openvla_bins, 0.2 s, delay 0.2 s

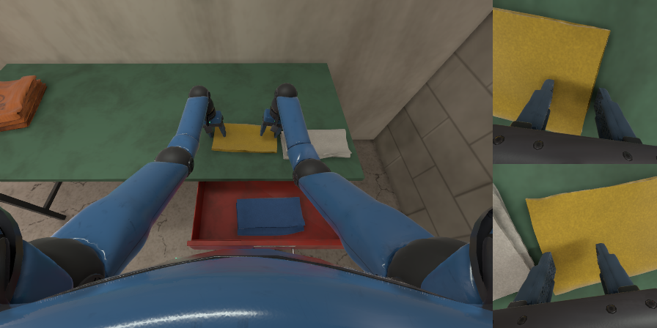R 101 -139 893, -17 48 86, -98 -13 -12, 54. L -134 -141 927, 17 50 85, -98 4 18, 54. Base. Head 0 60. Camera 1586, 0 -50 -87

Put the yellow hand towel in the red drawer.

128 128 128 128 128 128 147 128 129 131 128 128 128 147 128 128 128 128 128
